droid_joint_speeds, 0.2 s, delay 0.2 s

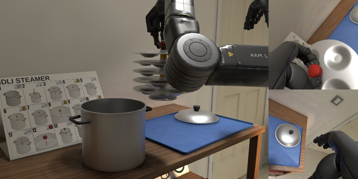R joints 116 4 -61 82 72 -115 70, 435 43 459, 0 0 -100, 100 0 0, 96, tips 15 -12 123, 21 106 124, 4 106 125, -13 107 122, -28 104 102. L joints 88 82 -37 102 87 -103 17, 368 473 391, 0 0 -100, -100 -1 0, 23, tips 14 -27 124, 25 -65 125, 5 -65 125, -10 -43 56, -22 -42 51. Torso joints 317. Base. Camera -410 842 403, 93 -32 -18, -33 -95 0

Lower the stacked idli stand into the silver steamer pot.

[0.02, -0.01, 0.01, -0.02, 0.00, 0.00, -0.01, 0.00, 0.000, 0.000, 0.000, 0.000, 0.000, 0.000, 0.000, 0.000, 0.000, 0.000, 0.000, 0.000, 0.000, 0.000, 0.000, -0.19, 0.35, 0.18, -0.38, 0.11, -0.01, -0.52, 0.91, 0.005, -0.003, -0.005, -0.004, 0.004, -0.005, 0.000, 0.000, 0.000, 0.000, 0.000, 0.000, 0.000, 0.000, 0.000, -0.007, 0.000, 0.000, 0.00]
